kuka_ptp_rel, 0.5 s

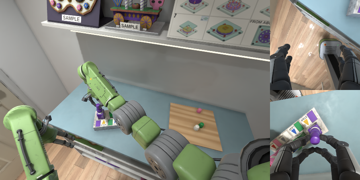R joints -32 56 18 30 132 131 111, 605 127 170, 0 0 -100, 60 80 0, 20, tips 18 -18 146, 18 19 146, -18 5 142, -18 -7 143. L joints 23 -37 91 64 75 -165 142, 396 335 150, 0 0 -100, 0 -100 0, 126, tips 18 74 147, 18 -74 147, -18 -74 147, -18 74 147. Torso joints 776. Base. Head -10 45. Camera 114 -12 755, 70 -12 -71, -17 -99 0

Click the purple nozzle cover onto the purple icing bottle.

R: PTP_REL {A1 0.10, A2 0.11, A3 -3.22, A4 0.71, A5 2.50, A6 -3.86, A7 2.38}
R: GRIP(5.2)
R: SET_thumb({thumb_x 0.0, thumb_y 3.0, thumb_z -1.1})
R: SET_index({index_x 0.0, index_y -3.8, index_z -2.9})
R: SET_middle({middle_x 0.0, middle_y -4.2, middle_z -1.9})
R: SET_ring({ring_x 0.0, ring_y 4.0, ring_z -1.9})
L: PTP_REL {A1 -0.07, A2 0.51, A3 -0.20, A4 -0.41, A5 -0.06, A6 0.04, A7 0.02}
